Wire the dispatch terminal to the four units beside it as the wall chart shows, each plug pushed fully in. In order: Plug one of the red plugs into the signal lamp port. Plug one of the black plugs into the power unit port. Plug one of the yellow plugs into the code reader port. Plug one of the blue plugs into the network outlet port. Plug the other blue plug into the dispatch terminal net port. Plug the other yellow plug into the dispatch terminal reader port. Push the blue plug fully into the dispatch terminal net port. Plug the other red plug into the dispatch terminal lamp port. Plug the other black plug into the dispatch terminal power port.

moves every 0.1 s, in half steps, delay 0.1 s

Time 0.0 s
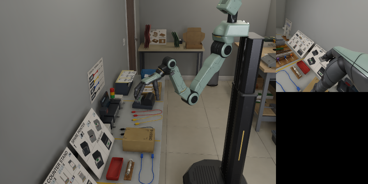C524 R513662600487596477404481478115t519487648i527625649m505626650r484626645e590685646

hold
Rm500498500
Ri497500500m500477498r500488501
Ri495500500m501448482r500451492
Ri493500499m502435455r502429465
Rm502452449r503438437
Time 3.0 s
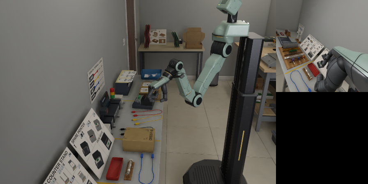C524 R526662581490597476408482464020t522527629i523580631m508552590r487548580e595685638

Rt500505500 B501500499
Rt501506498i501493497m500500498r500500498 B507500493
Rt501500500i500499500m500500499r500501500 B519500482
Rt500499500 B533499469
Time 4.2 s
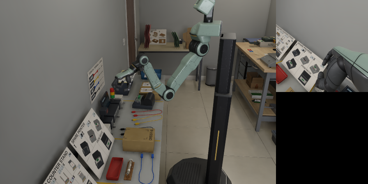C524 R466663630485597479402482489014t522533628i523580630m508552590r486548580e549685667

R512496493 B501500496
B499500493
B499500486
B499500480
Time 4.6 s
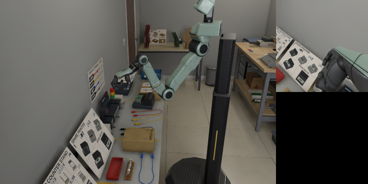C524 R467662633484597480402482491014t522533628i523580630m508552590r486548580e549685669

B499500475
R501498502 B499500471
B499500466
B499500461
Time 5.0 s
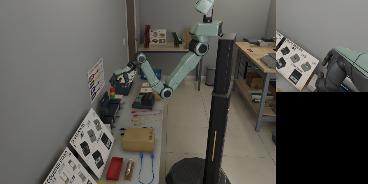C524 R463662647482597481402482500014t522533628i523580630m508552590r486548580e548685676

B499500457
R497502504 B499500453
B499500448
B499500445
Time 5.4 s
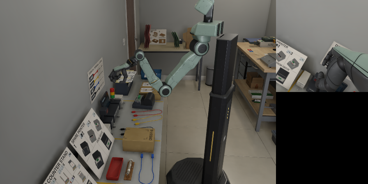C524 R459662672480597484403482514014t522533628i523580630m508552590r486548580e548685687

B498500442
B498500440
R501500502 B498500437
B498500435
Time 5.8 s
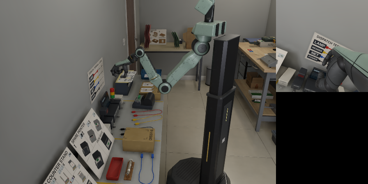C524 R461662703477597488407482532014t522533628i523580630m508552590r486548580e551685702

B498500433
B499500431
R500498500 B499500430
B498500431
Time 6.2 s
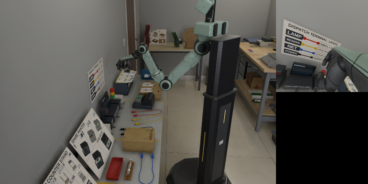C524 R469662737475597493416482551014t522533628i523580630m508552590r486548580e557685718

B498500431
B498500431
B498500431
B498500432
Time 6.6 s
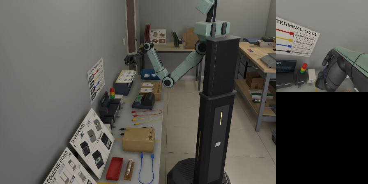C524 R484662769474597498428482567014t522533628i523580630m508552590r486548580e566685732

B498500435
B498500437
B499500439
B499500442
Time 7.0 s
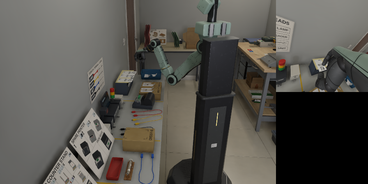C524 R504662796474596503443482580014t522533628i523580630m508552590r486548580e577685743

B498500445
B498500449
B499500452
R499500498 B499500457
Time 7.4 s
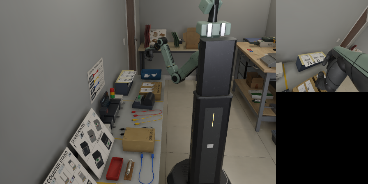C524 R524662814475596507456482588014t522533628i523580630m508552590r486548580e587685750

B499500461
B499500466
B499500471
R499500498 B499500476
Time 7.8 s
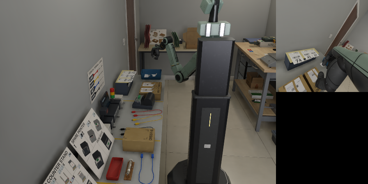C524 R539662824476596510466482592014t522533628i523580630m508552590r486548580e595685754

B499500480
B500500486
R497500499 B500500492
B500500497
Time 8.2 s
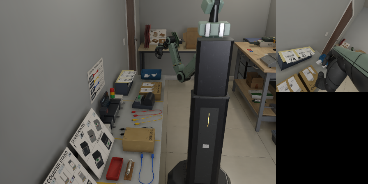C524 R545662828476596511470482594014t522533628i523580630m508552590r486548580e598685755

hold
hold
R492514486498502501500
R483530468498504501500
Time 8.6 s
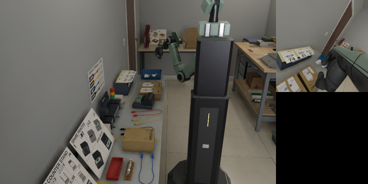C524 R545663827476596511471482594014t522533628i523580630m508552590r486548580e598686754

R472546449496506502500
R466556437495506503500
R463566429495508503500
R462570425495508503500
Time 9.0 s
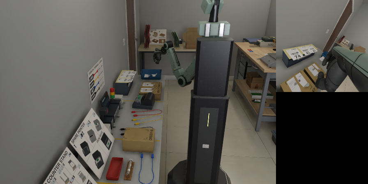C524 R538675814475596509476485596014t522533628i523580630m508552590r486548580e599693741

R459572425495508503500
R459572425496510505500
R459572425495510503500
R461572424493508504500
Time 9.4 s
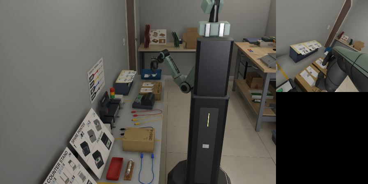C524 R528691797473596508484488598014t522533628i523580630m508552590r486548580e602700725

R461570424493508504500
R459572425496508505500
R459572425496508505500
R459570425493508504500
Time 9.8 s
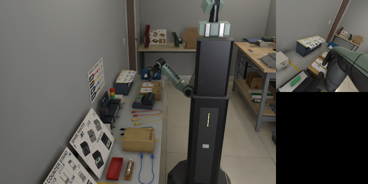C524 R519707780470595506491491599014t522533628i523580630m508552590r486548580e607704714

R459570425494508506500
R459572425496508505500
R461572424496508505500
R461570424494508506500
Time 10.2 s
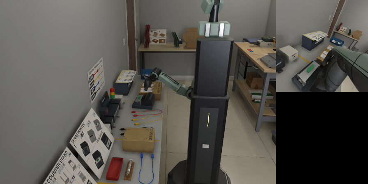C524 R510723763468595505498494600014t522533628i523580630m508552590r486548580e609706708

R459570425494508506500
R460570426494508506500
R463564432495506503500
R469556439495506503500
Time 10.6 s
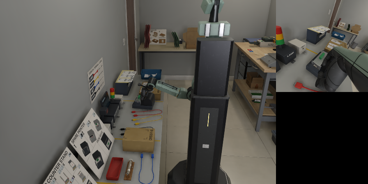C524 R501738747465594504504498600014t522533628i523580630m508552590r486548580e607705704

R477542453496504505500
R483530468497502504500
R491514484
hold
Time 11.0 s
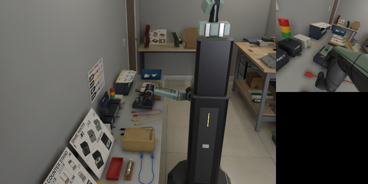C524 R497745739463593503507499600014t522533628i523580630m508552590r486548580e605705702

hold
hold
hold
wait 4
R491516500
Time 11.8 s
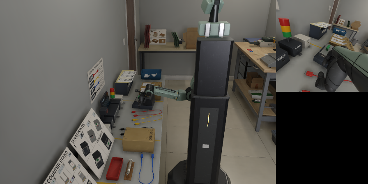C524 R497745739463593502506500600014t522533628i523580630m508552590r486548580e606705702

R479532500500498500500
R469546501500496500500
R465552503500496500500
R470550503
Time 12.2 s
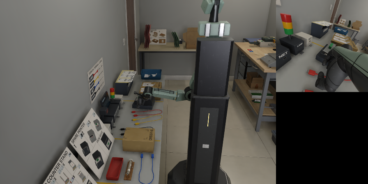C524 R492753740463593502505500600014t522533628i523580630m508552590r486548580e601703702

R476540502498498501500
R484530500
R488524500
R491522500
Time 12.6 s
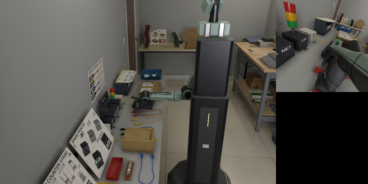C524 R487762740463593501504501600014t522533628i523580630m508552590r486548580e596702703

R493522499
hold
R500502500
R500500500
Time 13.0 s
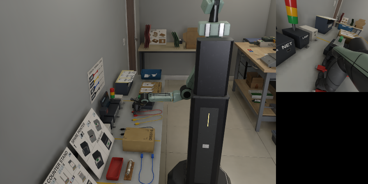C524 R486765740463593501503501600014t522533628i523580630m508552590r486548580e595701703

hold
hold
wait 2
Rt500503500i500497500
Rt500505500i501495500
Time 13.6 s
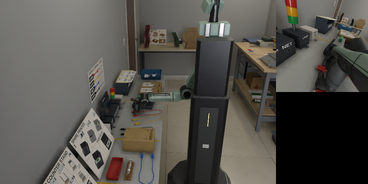C524 R486765740463593501503501600014t522533628i523580630m508552590r486548580e595701703

hold
Ri501495500
Ri500495500
Rt500501500i500495500
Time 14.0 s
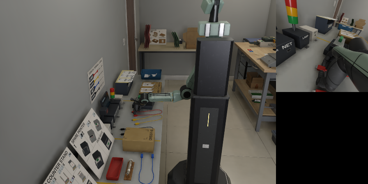C524 R486765740463593501503501600006t523538629i524573631m508552590r486548580e595701703

Rt500499500i499500500
Rt500505497i501494496m500500498r500500499
Rt502514493i503487492m500500496r500500496
Rt502520490i504481489
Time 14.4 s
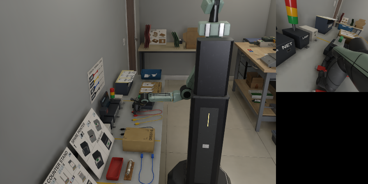C524 R486765740463593501503501600004t523539627i524571630m508552588r486548578e595701703

Rt502518491m500500496r500500496
Rt502520491i503480489m500500496r500500497
Ri504480489m500500496r500500497
Rt502520490m500500496r500501497
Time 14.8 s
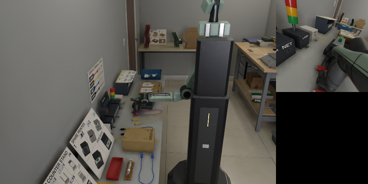C524 R486765740463593501503501600003t523539628i526571631m508553583r486548574e595701703

Rm500500496r500501497
R500490500
R500470500i504480487m500500497r500501497
R500448500
